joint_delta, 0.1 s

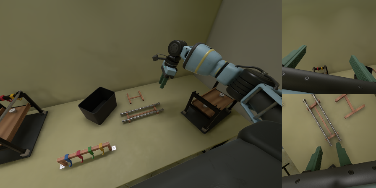R joints 95 43 -67 69 90 -91 133, 595 -313 227, 0 27 -96, 94 -32 -9, 35. L joints 92 111 -34 137 -108 36 27, 405 402 618, 99 -12 -7, -14 -92 -37, 110. Torso joints 458. Base. Head -20 44. Camera 159 -28 638, 68 -25 -70, -34 -94 0

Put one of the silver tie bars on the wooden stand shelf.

R466457499468488548434500 L500500498500498499501500 B500500500
